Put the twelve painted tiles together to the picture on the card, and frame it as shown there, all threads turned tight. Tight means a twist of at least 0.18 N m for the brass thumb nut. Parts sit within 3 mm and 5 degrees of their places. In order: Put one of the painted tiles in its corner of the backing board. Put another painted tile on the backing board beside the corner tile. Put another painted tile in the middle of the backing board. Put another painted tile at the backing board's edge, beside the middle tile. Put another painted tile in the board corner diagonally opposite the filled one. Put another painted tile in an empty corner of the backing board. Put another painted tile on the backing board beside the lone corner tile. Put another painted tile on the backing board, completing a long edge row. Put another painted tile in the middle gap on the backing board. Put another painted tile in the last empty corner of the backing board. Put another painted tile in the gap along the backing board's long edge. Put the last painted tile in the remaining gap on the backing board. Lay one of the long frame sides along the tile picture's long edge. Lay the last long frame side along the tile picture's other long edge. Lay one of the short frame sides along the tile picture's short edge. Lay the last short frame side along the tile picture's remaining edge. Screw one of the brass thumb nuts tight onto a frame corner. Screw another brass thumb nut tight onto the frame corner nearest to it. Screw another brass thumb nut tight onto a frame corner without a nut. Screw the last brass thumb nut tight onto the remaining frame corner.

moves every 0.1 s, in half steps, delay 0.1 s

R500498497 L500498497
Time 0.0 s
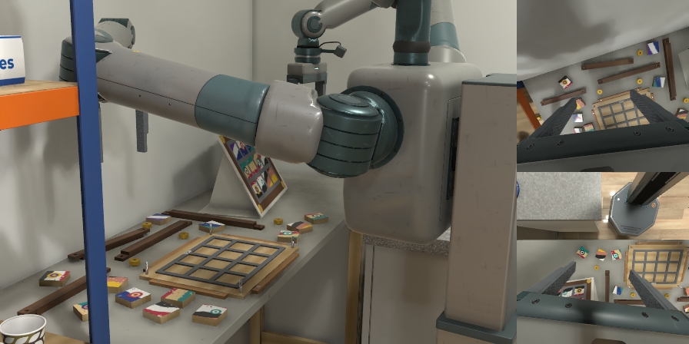C513 R530566650500600500446500416128e608467668 L423572601500600500554500584128e432516517

L502498496
L506494495
L517488493498504501500e504486502
L529478489497506502500e507474503
L543470484492508503500e512460503
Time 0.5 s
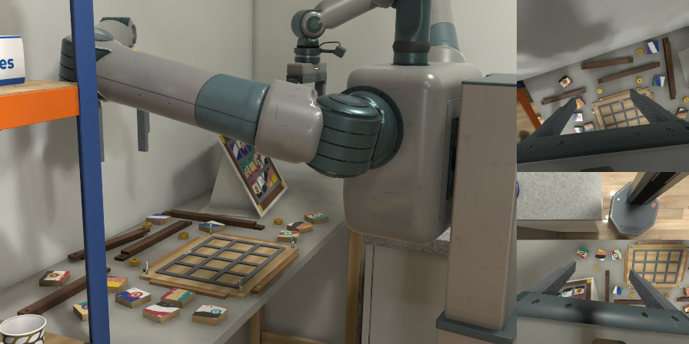C513 R530566650500600500446500416128e608467668 L423572601500600500554500584128e432515517

L554464476491510504500e516448501
L566460465486512505500e520436500
L575456454484512504500e525424497
L583454440479512505500e531414495
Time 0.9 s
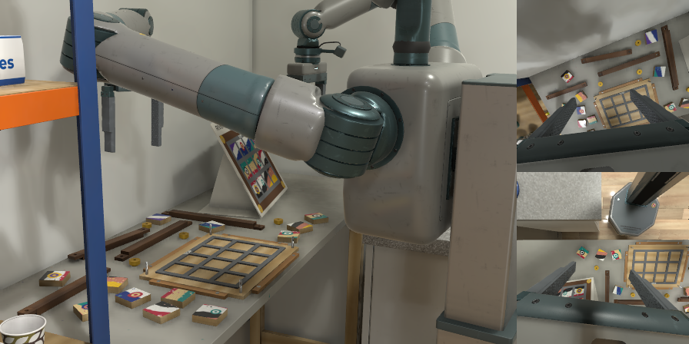C513 R530566650500600500446500416128e608467668 L432566597497600494559507581128e434507516

L587456425476510505500e537406490
L588458410472510505500e545400487
L588458393467506506500e550396484
L587460378463504507500e556394479
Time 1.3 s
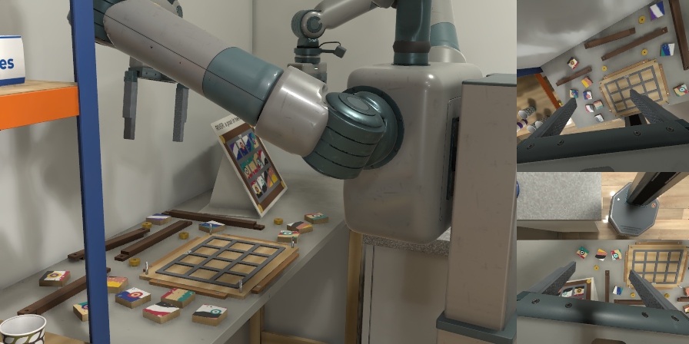C513 R530566650500600500446500416128e608467668 L446559586493598481563519575128e439492514

L586460362461500508500e563394474
L582462350460494506500e568396471
L579460342459490508500e572400466
L575460338459486508500e575406464
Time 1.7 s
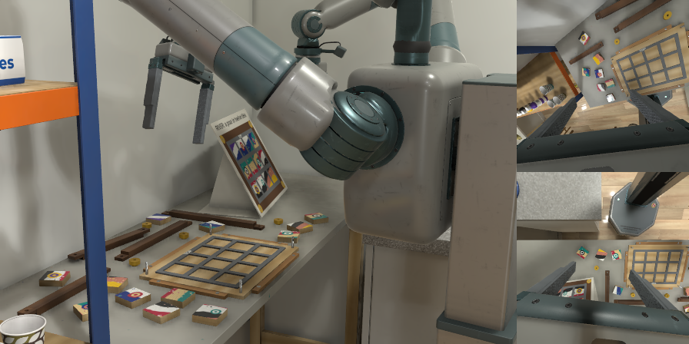C513 R530566650500600500446500416128e608467668 L459553565488592462562537570128e449475509

L574460336459482508500e578412464
L573458337460480506500e578418461
L570458344462478505500e576426462
L567460353465476503500e574436462
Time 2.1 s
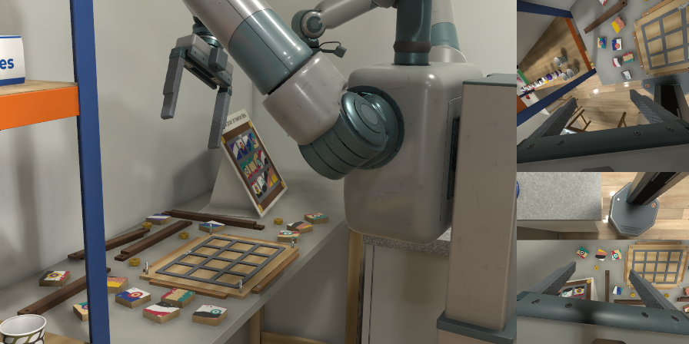C513 R530566650500600500446500416128e608467668 L470547540488581443554554565128e461460503

L565462367468476503500e569446465
L561466382474476504500e561454468
L555470399476478505500e553462471
L547474415481482504500e544470476
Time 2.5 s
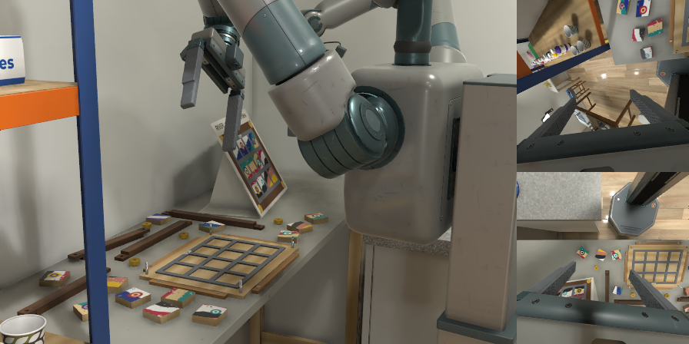C513 R530565650500600500446500416128e608467668 L480542520494570429544565561128e473450496

L538480433484486502500e534478483
L528484453490490500500e523486488
L516490471
L509494486497496500500
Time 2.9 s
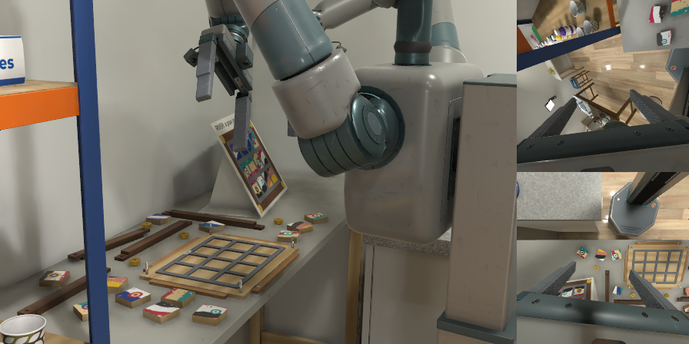C513 R530565650500600500446500416128e608467668 L486539510499564423539571559128e480446493

L504498492
hold
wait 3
L503498493
hold
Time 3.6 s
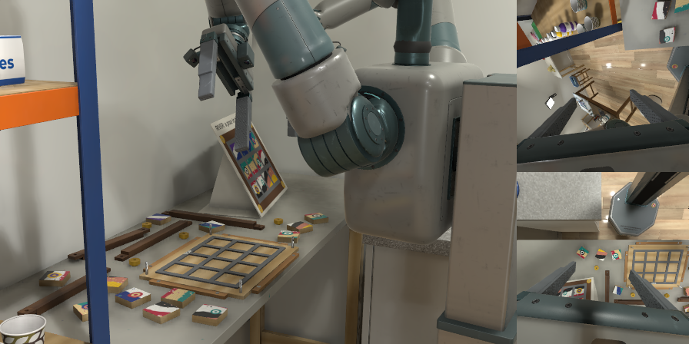C513 R530566650500600500446500416128e608467668 L487538509500564423538571559128e480445492

hold
hold
hold
R500494497 L500496497
R500486497e496488501 L500488497e498488504
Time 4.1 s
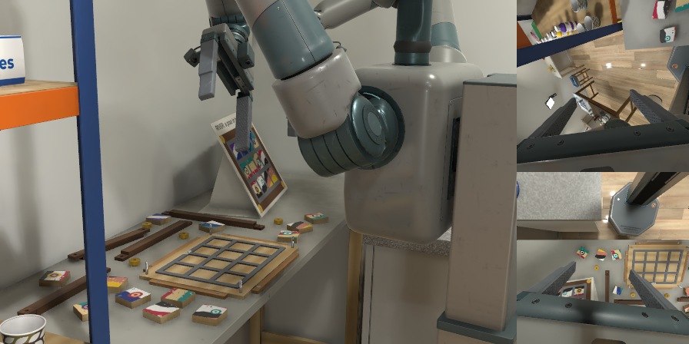C513 R530566650500600500446500416128e608467668 L487538508500564423538571559128e481445492

R502470496e496472501 L500472497e498474504
R502454496e497456500 L502456496e498458504
R502438496e499446498 L502440496e500448500
R502432496e499442498 L502432496e500444497
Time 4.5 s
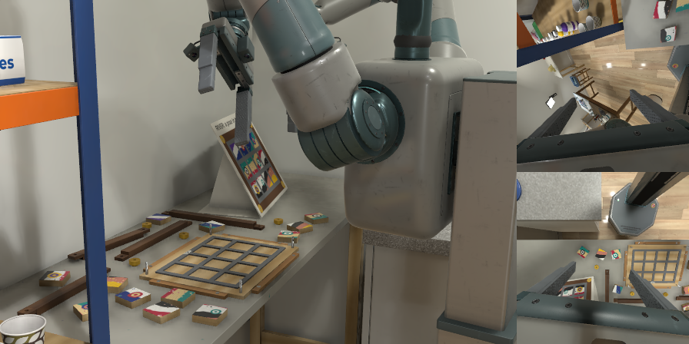C513 R530563650500600500446500416128e608464668 L487536508500564423538571559128e481442492

R500434497e497442500 L500434497e499442498
R500436497e497442500 L500436497e498442501
R500438497e496442501 L500440497e497444502
R500440497e496442501 L500442497e498444504
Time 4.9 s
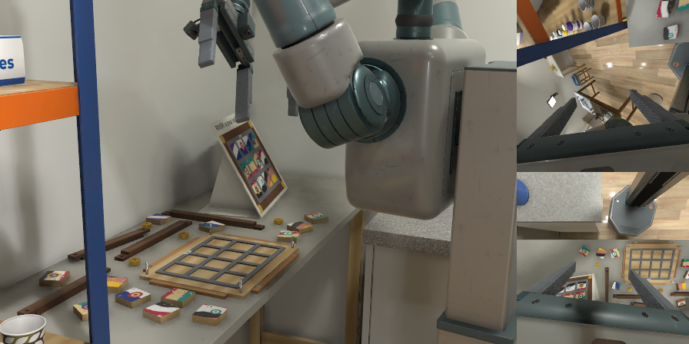C513 R530552650500600500446500416128e608454667 L487524508500564423538571559128e481432491

R500440497e497442500 L500442497e497444502
R500442497e496444501 L502444496e498444504
R500442497e496444501 L502442496e497444502
R502442496e496444501 L502442496e497444502
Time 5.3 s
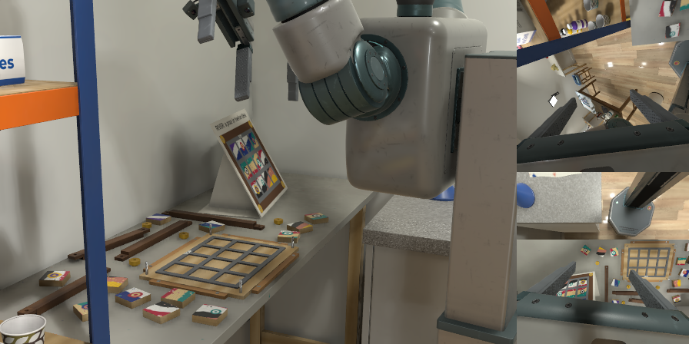C513 R530542650500600500446500416128e608445667 L487515508500564423538571559128e481423491

R502444496e496444501 L500444497e496446505
R502452496e492446503 L500454497e493448510
R500466497e491460504 L500468497e491460511
hold
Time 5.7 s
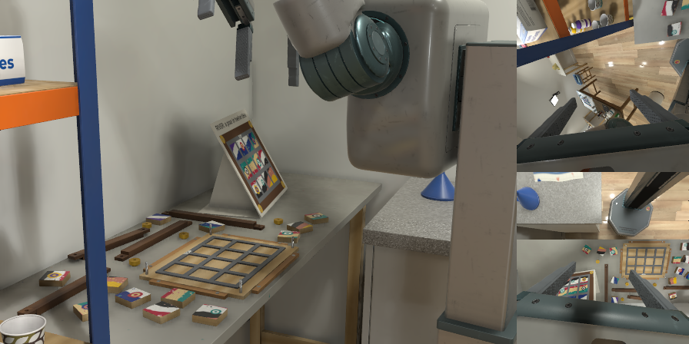C513 R530534650500600500446500416128e608436667 L487507508500564423538571559128e481414491

hold
hold
L502498496
hold
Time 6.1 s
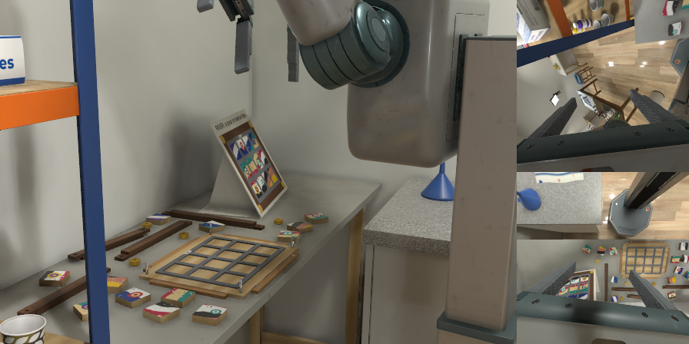C513 R530532650500600500446500416128e608433668 L487505508500564423538571559128e480411492

hold
hold
B499504504
B495514516
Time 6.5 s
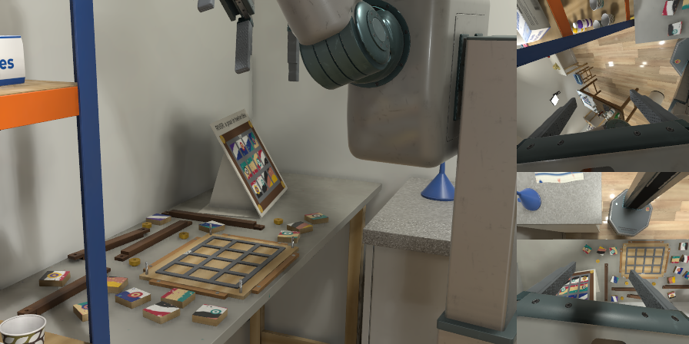C513 R530532650500600500446500416128e608433668 L487505508500564423538571559128e481411492

L499500491 B490528533
B485540548
B481548557
B480552560
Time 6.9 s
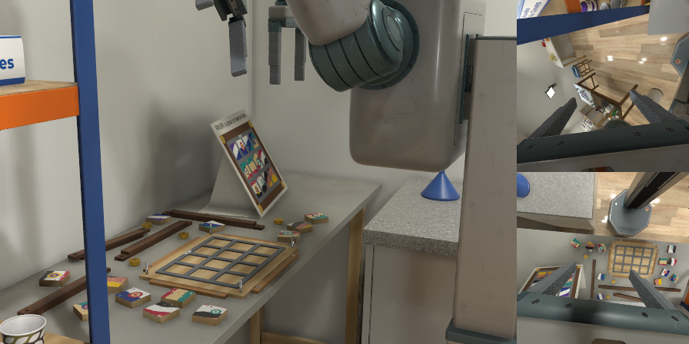C513 R514532631500600499456499410128e592433658 L487505485509563423531572562128e482411470

B481550558
B484542550
B488531538
B493517521
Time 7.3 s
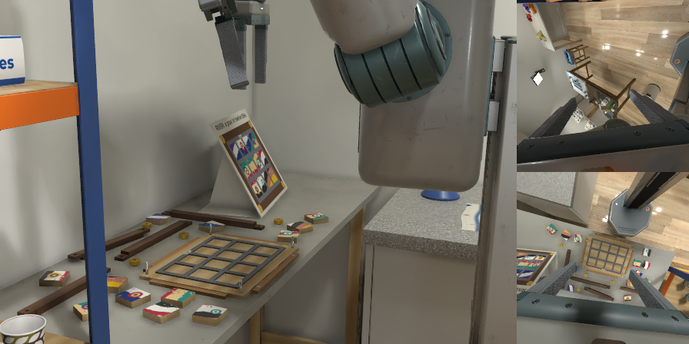C513 R496531596500600501470501405128e567433636 L491505448520564426522571567128e490411433

R503504516
hold
hold
hold
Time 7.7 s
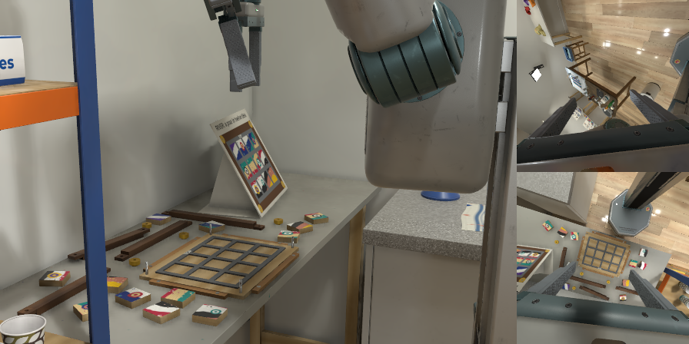C513 R493532592500600500474500404128e562434632 L493505444523563426519571567128e492411426

hold
hold
hold
hold
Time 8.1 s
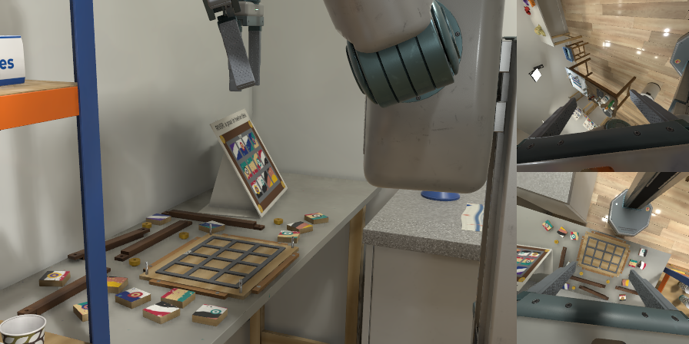C513 R493531591500600500474500404128e562433631 L493505442523564426519571568128e492411425

hold
hold
hold
hold
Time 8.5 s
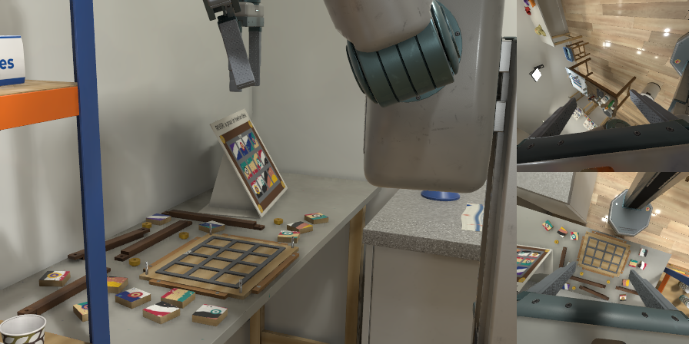C513 R493532592500600500474500404128e562433631 L493505444523563426519571567128e492411425

hold
R520498485500500500460
R538498475500500500460
R551498468500500500460
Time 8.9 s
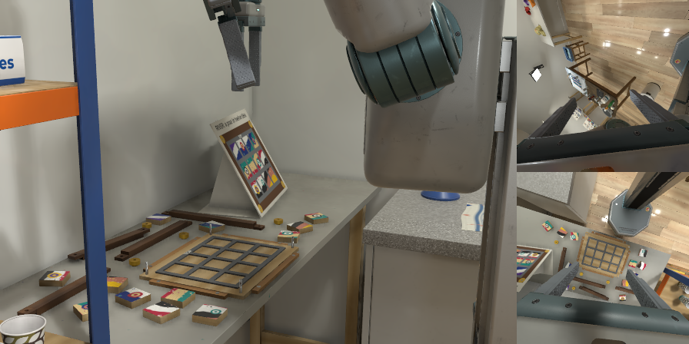C513 R494532591500600500474500404099e562433631 L493505443523564426519571567128e492411425

R549498469502500499476
R537498477
R520498485500500500500
hold
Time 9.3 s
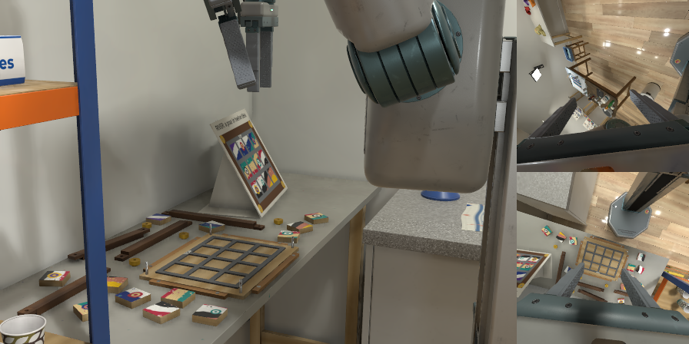C513 R501532587500600500474500404088e566432630 L494505443523564426519571567128e492411425

hold
hold
hold
hold
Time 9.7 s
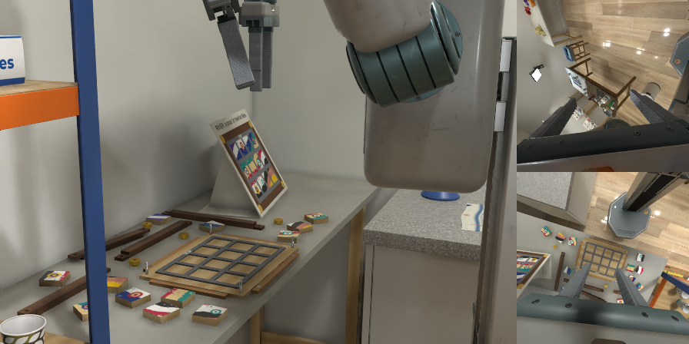C513 R501532586500600500474500404064e566432630 L493505443523564426519571567128e492411425

hold
R503498497
hold
R504496494
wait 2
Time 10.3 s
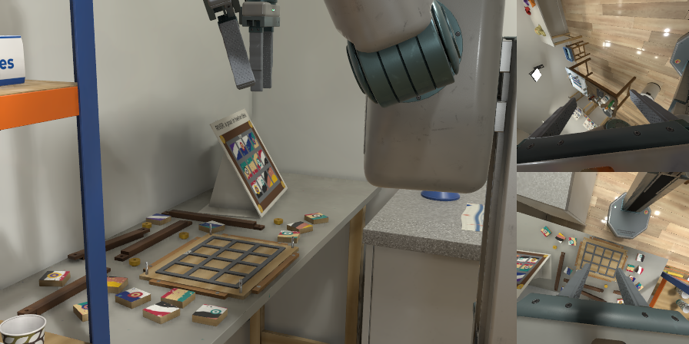C513 R502532586500600500474500404064e566432631 L493505443523564426519571567128e492411425

hold
hold
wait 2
R503498501
R503498509501504502500
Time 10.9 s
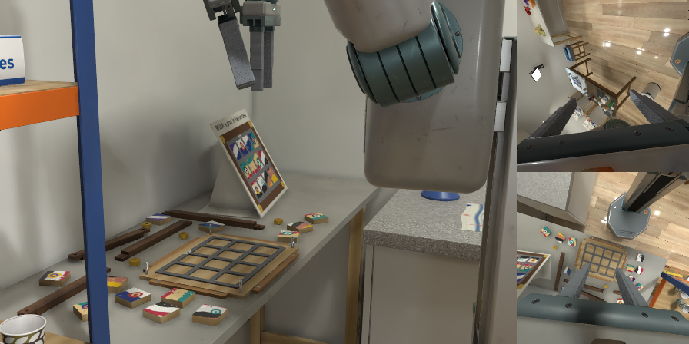C513 R502532586500600500474500404064e567431630 L493505443523564426519571567128e492411425

R502496518501506504500
R504496530499510504500
R505494540500512506500
R506496551500514506500
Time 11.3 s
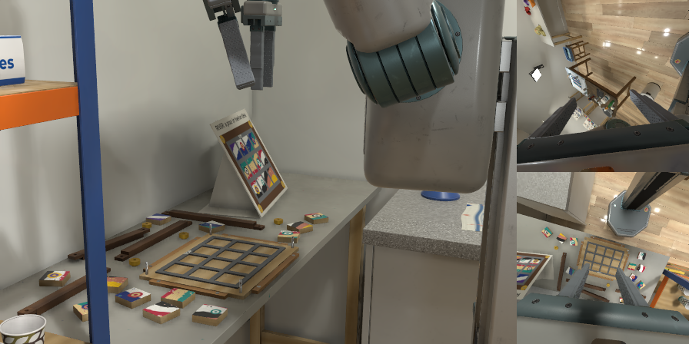C513 R502531589498600500470499405064e569433632 L493505443523564426519571567128e492411425

R510498560500516506500e553530527
R512502568498518507500e561538530
R514506573499520509500
R517512577497522509500
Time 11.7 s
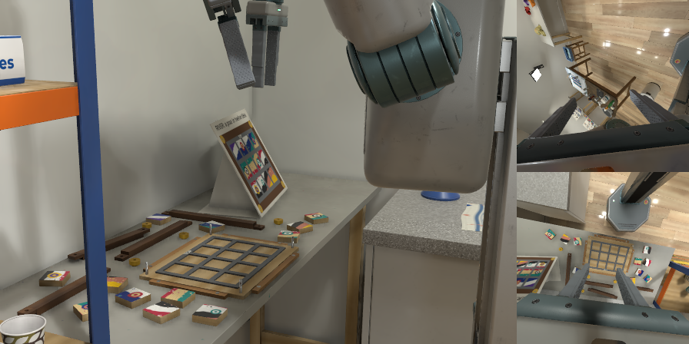C513 R503531599495600499462497408064e578438636 L493505443523564426519571567128e492411425

R520520580494524508500
R525528580494524508500
R524538578492524507500
R524548572491522505500
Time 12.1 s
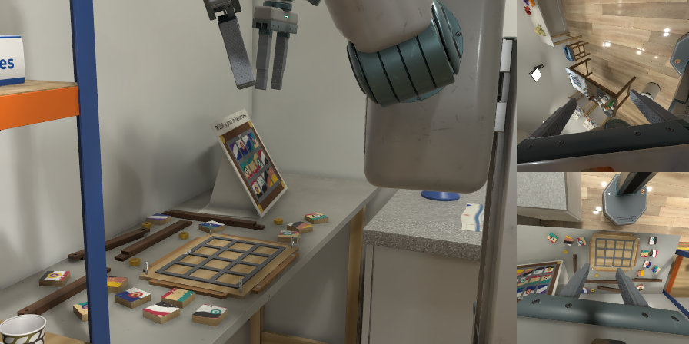C513 R506535612489599496451491413064e590450643 L493505443523564426519571567128e492411425

R522560564491520505500e549608539
R518570555491518503500e541618539
R513580544490516501500e528628539
R504588532487512500500e513636538
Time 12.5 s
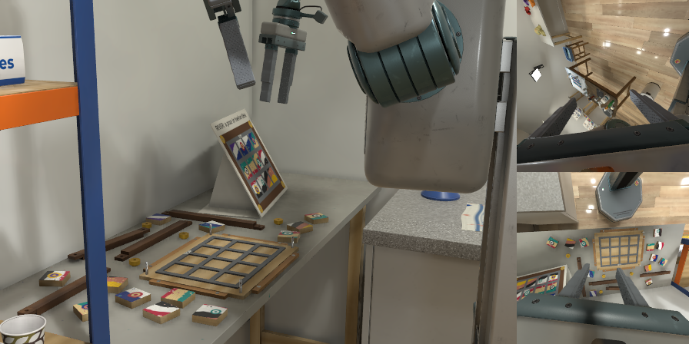C513 R509544623486599491442484420064e600467650 L493505443523564426519571568128e492411425

R497596518487508498500e497640535
R488600502489504497500e481646532
R477604489490500495500e461644528
R468602475492496494500e448644522
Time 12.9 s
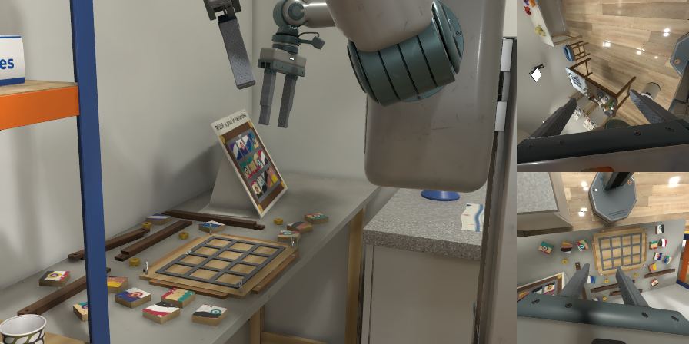C513 R509558627485598485438479424064e601488655 L493505443523564426519571567128e492411425

R459598465492492494500e432636518
R451594455494488496500e422624511
R444586447498484494500e405612506
R440578440503482495500e395598501
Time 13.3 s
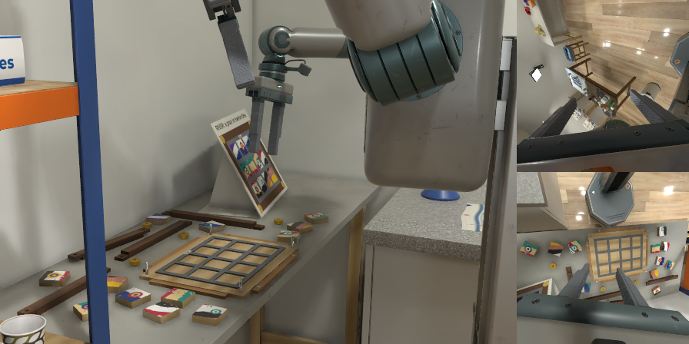C513 R502576622489597479441477423064e592510658 L493505443523564426519571567128e492411425

R437568437504480494500e389584497
R436560435507478496500e386568492
R437552437509476497500e386558487
R437542439511476496500e386542486
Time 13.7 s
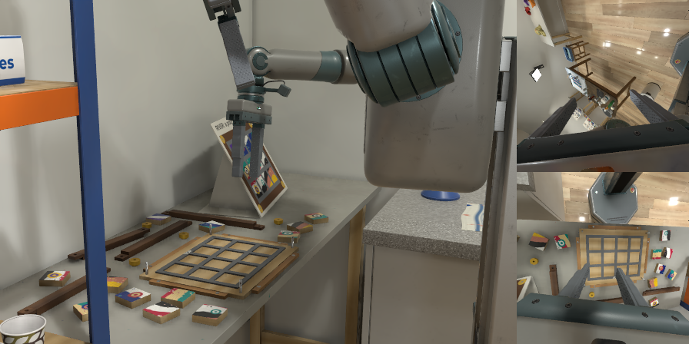C513 R492587612495598480449480416064e576524658 L493505443523564426519571567128e492411425

R441534442514478497500e386532481
R444526447515478499500e392520479
R448520452516480499500e400514479
R452514457516480499500e406506479
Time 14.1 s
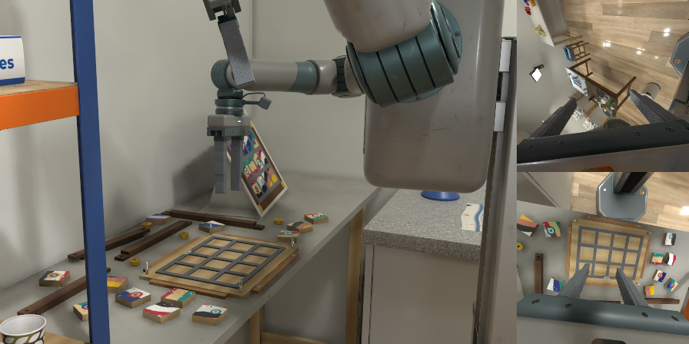C513 R482593604499599487460487409064e558530656 L493505443523564426519571567128e492411425

R456510464515482499500e415500478
R462506468515484501500e425498479
R466504475513486502500e439494482
R474500479511488501500e448494484
